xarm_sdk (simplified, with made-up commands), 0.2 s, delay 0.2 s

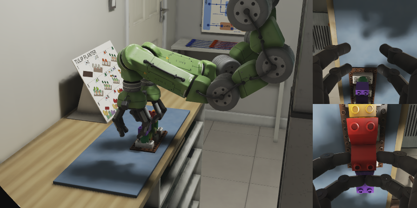R 430 18 103, 0 0 -100, -100 -1 0, 29, tips 18 -24 130, 18 22 131, -18 7 127, -18 -8 127. L 432 179 131, 0 -1 -100, 100 1 0, 42, tips 18 29 146, 18 -29 146, -18 -29 146, -18 29 146. Base. Camera -14 1462 724, 26 -90 -34, -96 -28 1
right.set_servo_cartesian([429.9, 18.4, 102.6, -180.0, -0.2, -89.2])
right.set_gripper_position(198)
right.move_thumb(18.4, -23.7, 130.1)
right.move_index(18.4, 21.7, 131.2)
right.move_middle(-18.4, 7.2, 126.9)
right.move_ring(-18.4, -8.0, 126.8)
left.set_servo_cartesian([432.1, 179.2, 130.6, -180.0, 0.4, 90.8])
left.set_gripper_position(283)
left.move_thumb(18.2, 29.0, 146.4)
left.move_index(18.4, -29.0, 146.4)
left.move_middle(-18.4, -28.6, 146.4)
left.move_ring(-18.4, 28.6, 146.5)
base.move(0.0, 0.0, 0.0)

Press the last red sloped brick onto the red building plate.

right.set_servo_cartesian([430.2, 0.9, 131.3, -180.0, 0.0, -89.3])
right.set_gripper_position(260)
right.move_thumb(18.4, -29.4, 130.1)
right.move_index(18.4, 29.2, 130.3)
right.move_middle(-18.4, 23.6, 129.1)
right.move_ring(-18.4, -23.5, 129.0)
left.set_servo_cartesian([431.9, 179.2, 130.7, -180.0, 0.4, 90.9])
left.move_thumb(18.2, 28.8, 146.4)
left.move_index(18.4, -29.4, 146.0)
left.move_middle(-18.4, -29.0, 146.4)
left.move_ring(-18.4, 28.9, 146.5)
base.move(0.0, 0.1, 0.0)
